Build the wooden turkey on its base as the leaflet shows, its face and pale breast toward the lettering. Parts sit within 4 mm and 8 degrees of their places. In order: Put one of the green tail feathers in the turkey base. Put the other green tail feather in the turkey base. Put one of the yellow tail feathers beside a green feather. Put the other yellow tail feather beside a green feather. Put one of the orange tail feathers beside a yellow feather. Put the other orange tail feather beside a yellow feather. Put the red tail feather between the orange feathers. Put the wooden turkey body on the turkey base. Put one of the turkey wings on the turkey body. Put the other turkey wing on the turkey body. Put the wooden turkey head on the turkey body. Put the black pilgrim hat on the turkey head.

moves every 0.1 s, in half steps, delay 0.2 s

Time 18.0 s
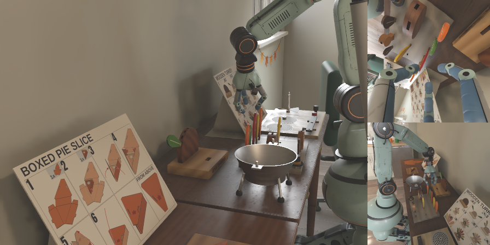C516 R554587598514593535407500537044t500470646i526515647m474515646e619483569

hold
hold
R500520496t500504500i496497500m504498500
R500542491
R499556494t500504500i496498500
R499566498t500504500i495498500m504498500
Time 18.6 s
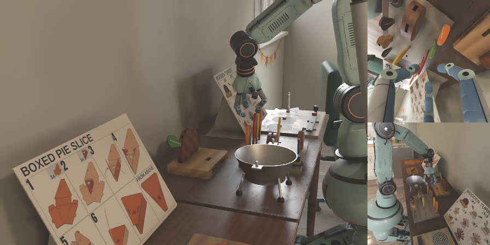C516 R554591597514593535407500537038t500473646i523513647m477514646e616483569

R498568501t500504500i495498500m504498500
R500564500t500504500i496497500
R500548500t500504500i496497500m504498500
R500532500t500504500i496497500m503498500
R500518500t500504500i495498500m504498500
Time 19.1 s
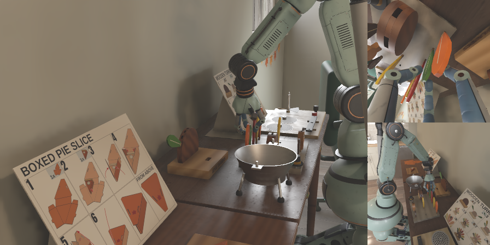C516 R554608597514593535407500537026t500478646i518510647m482511646e604486570

Rt500504500i495498500m504497500
Rt500504500i495497500
Rt500504500i495497500m504497500
Rt500504500i495497499m504498500
Rt500504500i495497499m504498500
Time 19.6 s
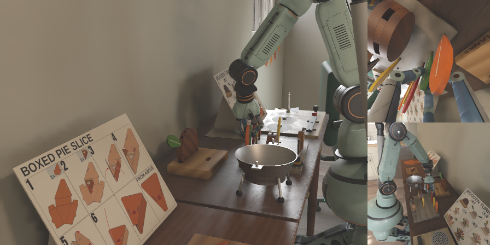C516 R554610597514593535407500537013t500484646i511506647m487508646e602487571

R500496500t500500501i495497500m504498500
R500480500t500499500i500499500m504497500
R499460503499500498500m505497500
R492444511494502494500m505497500
R487436518486506487500t500502499i499499499m503498499
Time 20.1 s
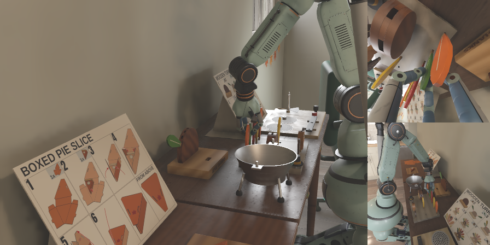C516 R553606597514593534407501537007t500484647i508505647m492505647e606486570

R479438521476506486500t500511495i488493493m510493492
R472448520470504487500t500519490i478487484m520488483
R463452520466504489500t500524486i472484477m526484477
R456456520465502494500m525485478
R448460522466502500500
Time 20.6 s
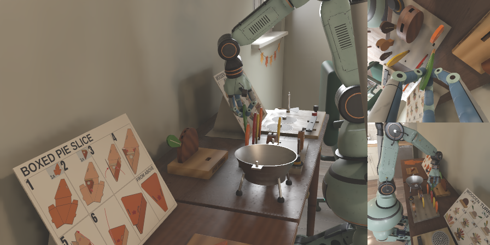C516 R547590602526596511410519539001t500487646i506503645m495503645e604487573

R443460525466504505500
R442466527466504509500
R442472532466504512500
R446482534469504515500
R450492534471504518500
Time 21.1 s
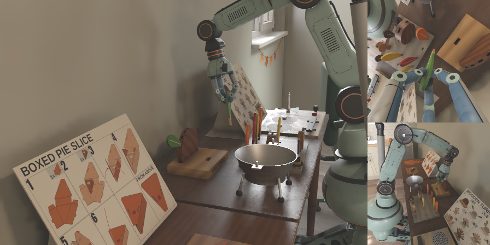C516 R532580608520596479409526533001t500487646i505503645m495504645e592493581

R458504535470504521500
R463512536471504523500
R468522541475506525500
R473530542478510526500
R479536546480512527500
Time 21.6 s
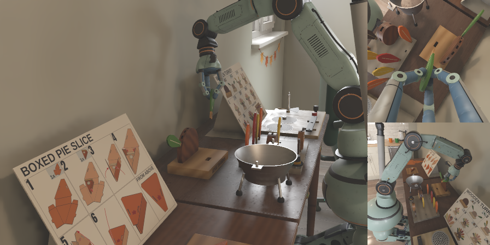C516 R520581617500589454406516531001t500487646i505503645m495504645e585501594

R482540546483512528500
R488546536488510520500
R492550523493508513500
R497542511
R499528503
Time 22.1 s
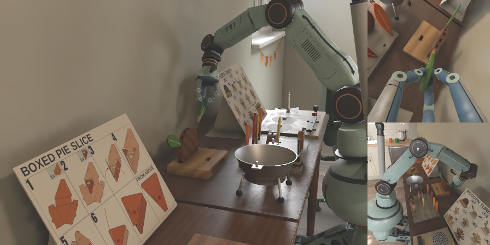C516 R515592627478579443408502539001t500487646i505503645m495504645e583508604

R502516499
hold
hold
hold
hold
hold
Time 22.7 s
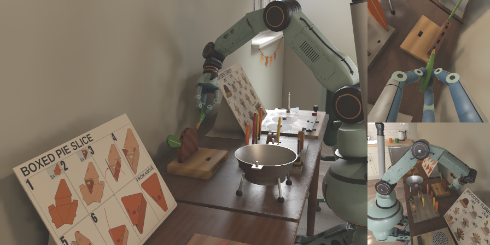C516 R515596628477579443408502539001t500487646i505503645m495504645e582509605

hold
R499502494502502499500
R496506489504504498500
R495506487504504498500
R496506489504502498500
R498506492
R497506495
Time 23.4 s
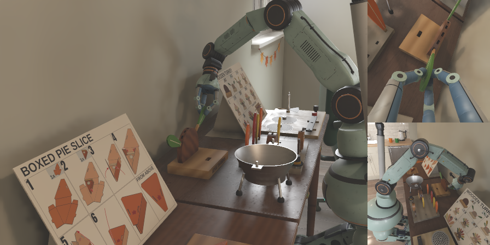C516 R514597625477581446409502541001t500487646i505503645m495504645e582507603

R496508493
R496508493
hold
hold
hold
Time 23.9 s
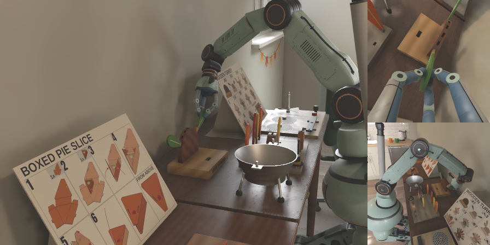C516 R513599623477581446409502541001t500487646i505503645m495504645e581508602

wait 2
R495506491
R490510482
R491512480
R493510483
R495506491
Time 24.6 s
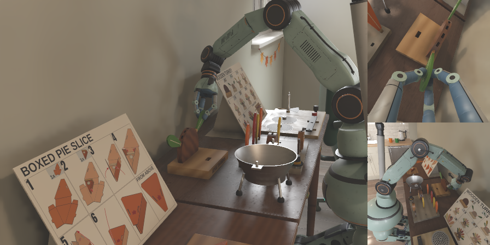C516 R512601621477581446409502541001t500487646i505503645m495504645e581508601

R498502496
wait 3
Rt500511494i486492490m514492490
Rt500499500i499500500m501500500
Rt500498500i502501500m498501500
Rt500496500i503502500m497502500
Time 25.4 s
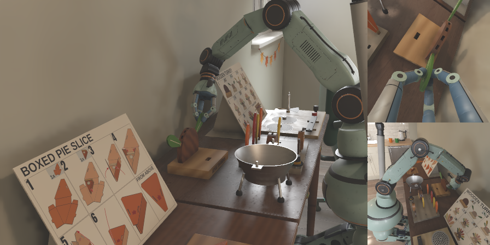C516 R511602619477581446409502541002t500487646i506504645m495504645e580508601

Rt500494500i508504500m492504500
Rt500494500
Rt500497500i507503501m493503501
Rt500501500m496502501
hold
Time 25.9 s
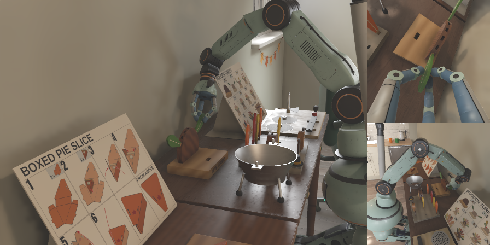C516 R511602619477581446409502541018t500479646i513508646m487508646e580508601

Ri501501500
hold
hold
R504482511t500489500i510506500m489506500
R512462525
R528442535502500499500m491505500
